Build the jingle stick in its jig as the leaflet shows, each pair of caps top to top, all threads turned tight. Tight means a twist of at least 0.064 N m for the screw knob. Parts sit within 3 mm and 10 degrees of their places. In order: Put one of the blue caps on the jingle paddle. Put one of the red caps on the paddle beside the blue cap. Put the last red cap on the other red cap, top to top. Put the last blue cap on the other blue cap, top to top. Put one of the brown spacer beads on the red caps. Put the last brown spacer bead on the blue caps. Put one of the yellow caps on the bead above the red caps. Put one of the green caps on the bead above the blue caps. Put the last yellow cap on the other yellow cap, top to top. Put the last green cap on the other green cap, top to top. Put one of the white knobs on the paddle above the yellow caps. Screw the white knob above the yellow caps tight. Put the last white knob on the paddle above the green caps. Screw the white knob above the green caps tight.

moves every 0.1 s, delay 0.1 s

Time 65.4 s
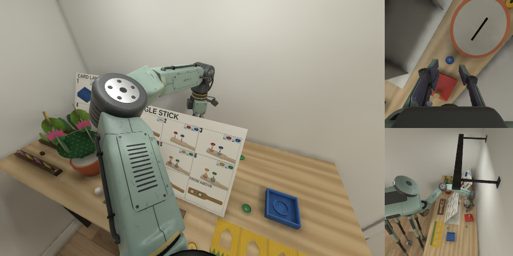C538 R500609390489599493479505598046e460538318

R500525500e492524507
R500512500
hold
R500500500
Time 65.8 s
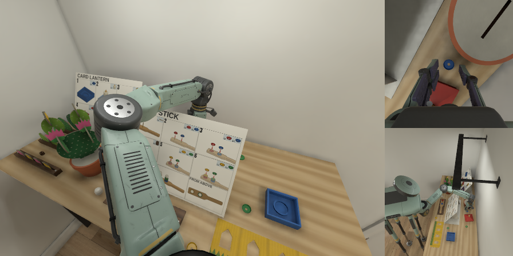C538 R500621390489599493479505598046e456549320

hold
hold
Re503493499
Re509481497
Re515474496
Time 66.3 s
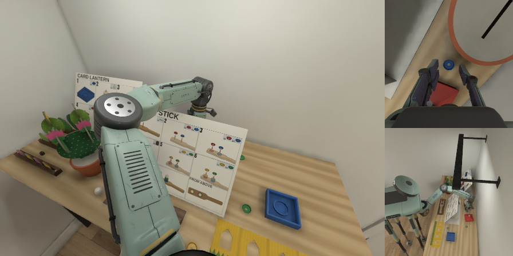C538 R500621391489599493479505598046e457548320

Re518473496
Re519474495
Re519476496
Re514484497
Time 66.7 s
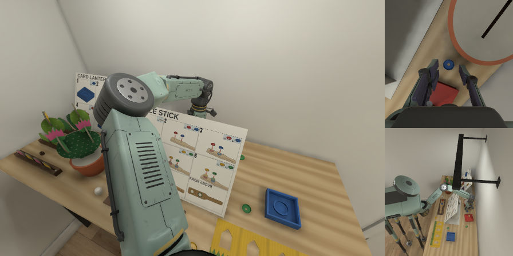C538 R500621391489599493479504598046e466534318

hold
hold
hold
R501501499500500500496
R501503499e497504501
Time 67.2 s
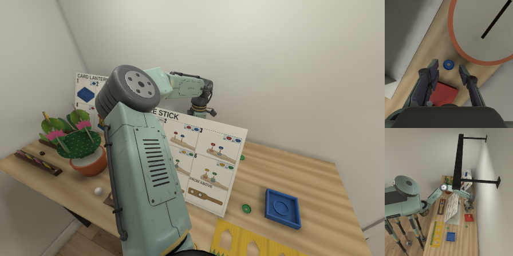C538 R500621391489599493479504598046e467533318

R501505499e495507502
R500505500e494508502
R500505500e495508503
R500505500e494508502
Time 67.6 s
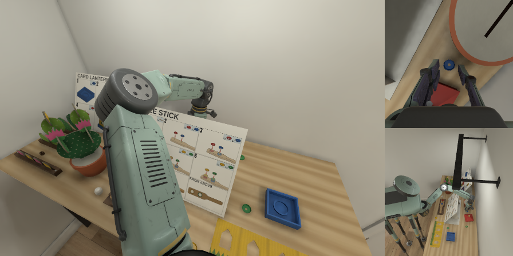C538 R500622390489599493479504598042e466535319

R500506500e495508502
R500506500e495508502
R500506500e495508502
R500505500e495508502
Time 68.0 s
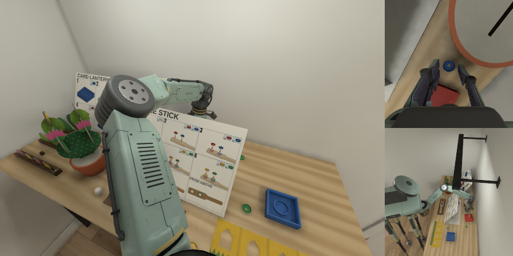C538 R500625390489599493479504598042e463538319

R500505500e495509502
R500505500e495509502
R500505500e495509502
R500506499e495509502
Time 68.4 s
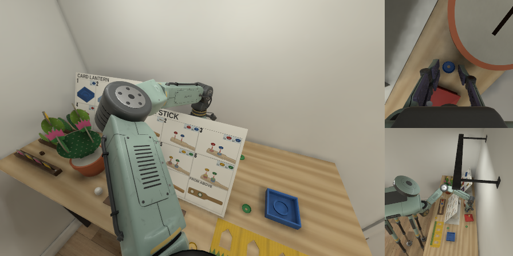C538 R500627390489599493479504598042e461542320

R500506500e495509502
R500505500e496509502
R500504500e497508502
R500500500e501498500
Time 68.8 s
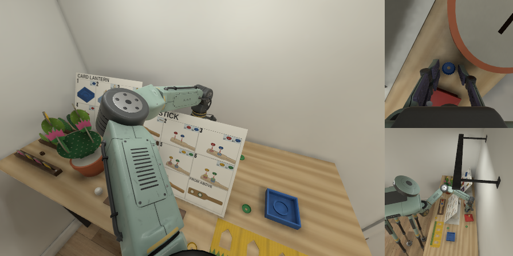C538 R500629390489599494479504598042e459546321

hold
hold
hold
hold
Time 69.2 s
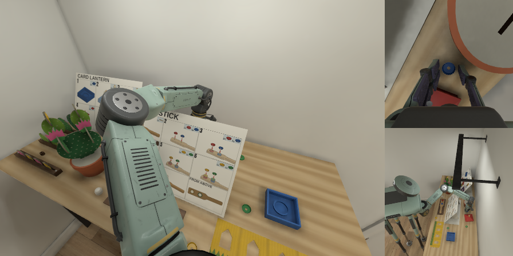C538 R500629390489599493479504598042e459545321

hold
R500500500500500500482
hold
hold
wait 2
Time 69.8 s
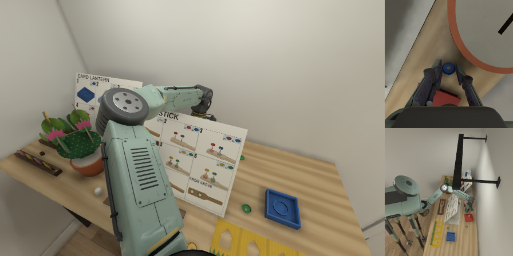C538 R500629390489599493479504598030e459545321

hold
hold
R500500500500500500490
hold
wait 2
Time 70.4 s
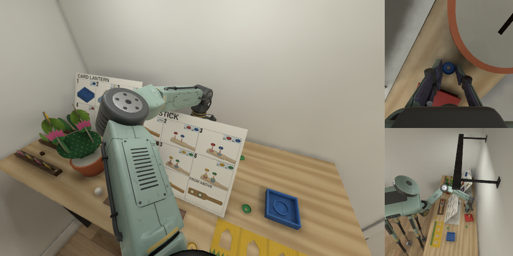C538 R500629390489599493479504598029e459545321

hold
R500490500504500500500e492497494
R500479500510501500500e483493487
R499464501515501500500e475492481
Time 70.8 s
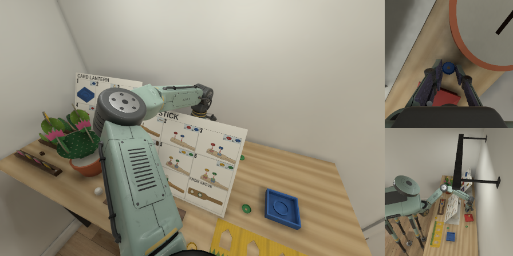C538 R500626390489599497480500598029e458545320

R499454500517501500500e471495478
R499447500518501500500e470500478
R498446499518502500500e472504480
R497445498518502500500e474509482
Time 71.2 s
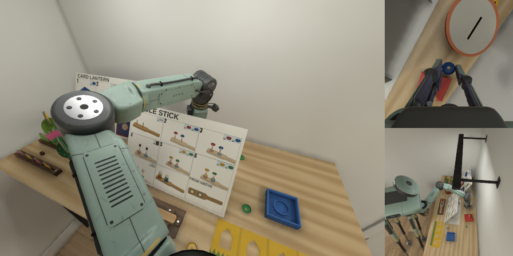C538 R500606390489597523482475595029e447542311

R496445496519501501500e476514485
R495445494519501501500e480515488
R494446493519501501500e483513489
R491446490518500502500e484507486
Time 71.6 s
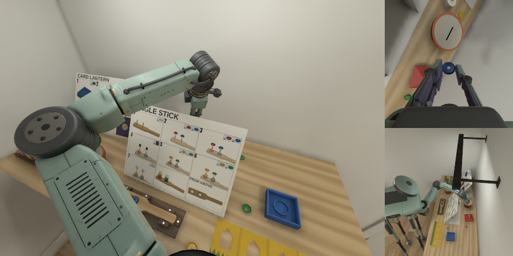C538 R498583388489586549484450585029e437547304

R489448487517500503500
R486450482514500504500
R482454476510500504500e488484472
R477463469503499505500e488484470
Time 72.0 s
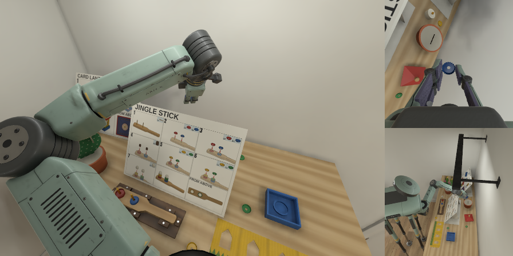C538 R493561382485572567487431571029e431546296

R474474463497499506500e489486471
R471489459490499506500e490491474
R469502456484499505500e490491471
R469513456481499504500e490495472
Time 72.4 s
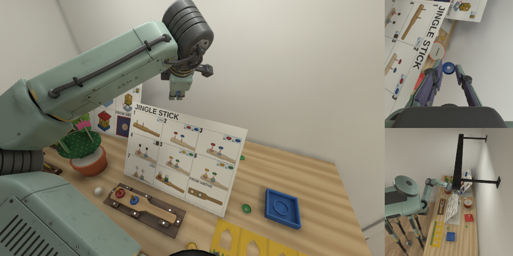C538 R482552365479575563492435575029e426541283

R470521456479499503500e490500476
R471526458479499502500e489505477
R472529459479500501500e491499469
R473532459480500500500e491499465
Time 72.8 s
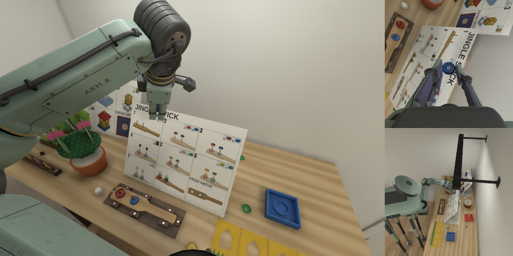C538 R469562345475590536493461592029e420541268

R474532461482500499500e493498462
R475535463484501498500e491506464
R476537464486501497500e490513467
R477540466488501497500e493511465
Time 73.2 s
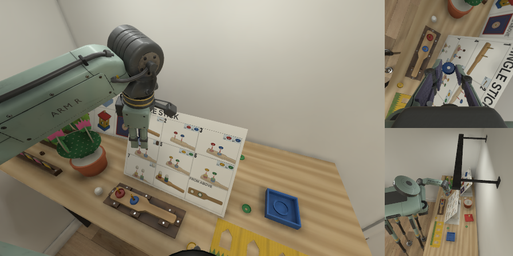C538 R459574331478596518494480598029e418541256

R479542469489501498500e494512466
R483544474492501498500e494519475
R485548478493501498500e495516474
R489546484495501498500e499507478
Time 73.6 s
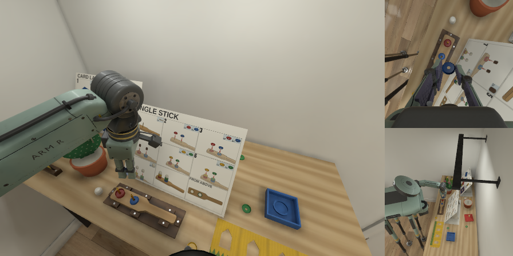C538 R451593318481598504494494600029e414548242

R494540490496501498500e498508487
R497531495495502496500e497511498
R499521498494501495500
R500513500
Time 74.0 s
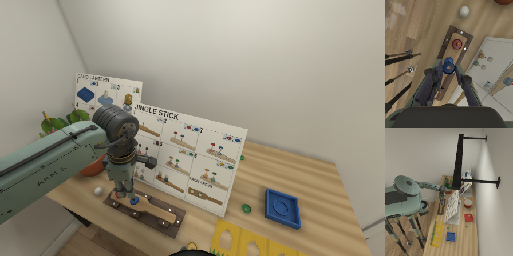C538 R449609314487599496496503600029e413553237

R500508500
R500505500
hold
R500501500
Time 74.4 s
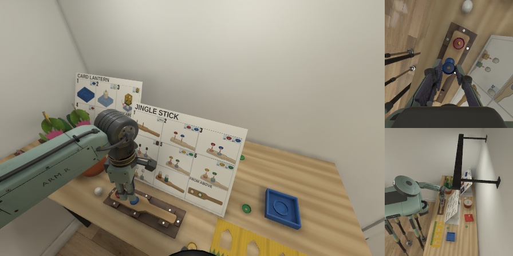C538 R449612314488599495496504600029e413555238

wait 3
R500501500
R501502501
R501503501
R500504500
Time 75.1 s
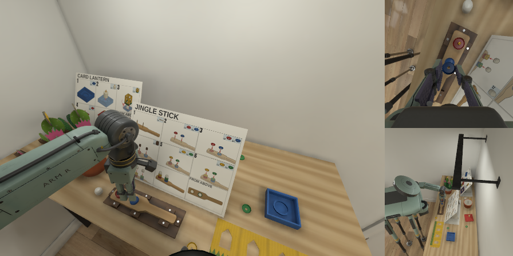C538 R449612314488599495496504600029e413555238

R500505500
R500506500
R500506500
R500505500
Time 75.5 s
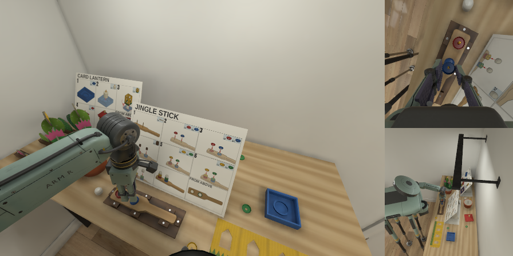C538 R449614314488599495496504600029e412556238

R500505500
R500505500
R500506500
R500506500
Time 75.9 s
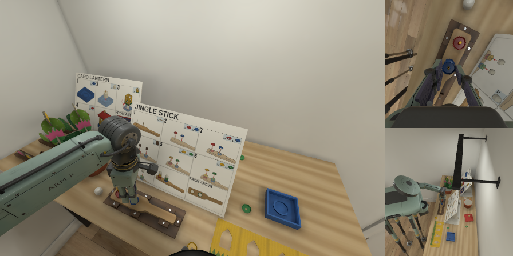C538 R449616314488599495496504600029e412557238

R500506500
R500505500
R500505500
R500505500
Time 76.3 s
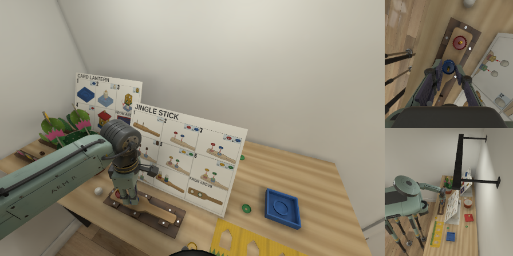C538 R449619314488599495496504600029e412559239

R500506500
R500506500
R500504500
R500503500
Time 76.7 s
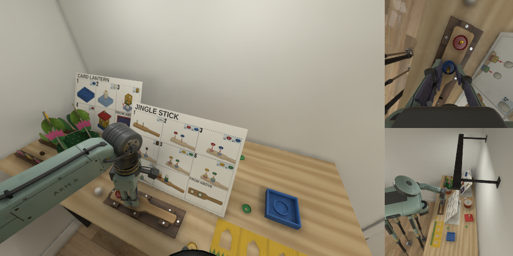C538 R449621314488599495496504600029e411560239

R500502500500500500513
hold
hold
hold
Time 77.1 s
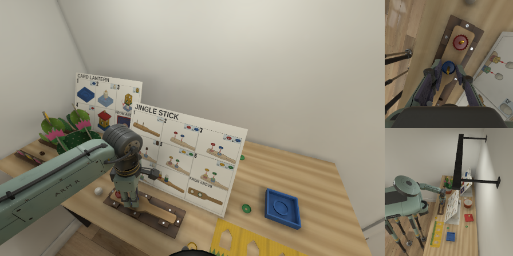C538 R449622314488599495496504600035e411560239

hold
hold
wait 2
R500498500
R500495500
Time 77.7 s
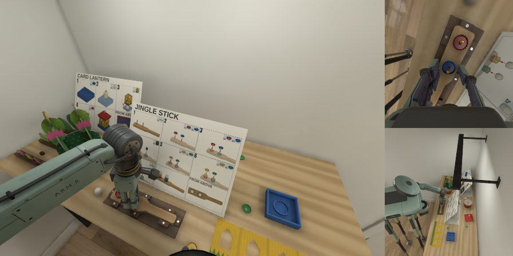C538 R449622314488599495496504600042e411560239

R500492500
R500490500500501500489
R500487500500507500500
R500485500501514500500e501496493
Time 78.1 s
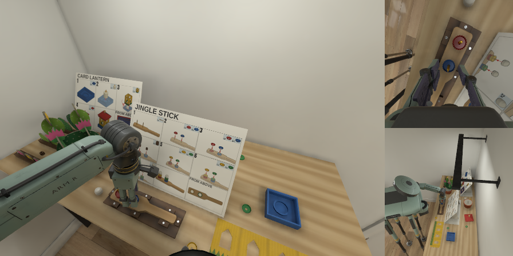C538 R449618314488599496498504600041e412559239

R500484501501518499500e501498493
R499484502501518500500e500500494
R498484504501518500500e500500496
R497485506501518500500
